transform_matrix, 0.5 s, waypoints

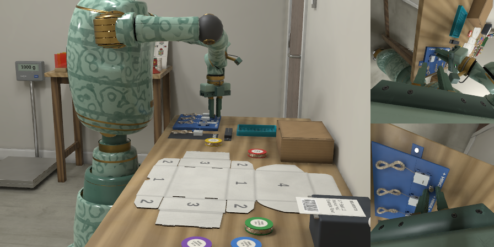R 389 58 851, 0 0 -100, 85 53 0, 18. L 389 203 950, 1 -71 -70, 0 -70 71, 27. Base. Camera 517 -1730 1252, -13 96 -24, 99 13 0
right matrix: -0.532 0.847 -0.003 0.389 0.847 0.532 -0.001 0.058 0.001 -0.003 -1.000 0.851; gripper: 0.018
left matrix: 1.000 0.004 0.006 0.389 0.007 -0.702 -0.712 0.203 0.002 0.712 -0.702 0.950; gripper: 0.027
base: 0.000 0.000 0.000

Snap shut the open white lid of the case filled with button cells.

right matrix: -0.532 0.847 -0.003 0.389 0.847 0.532 -0.001 0.058 0.001 -0.004 -1.000 0.845
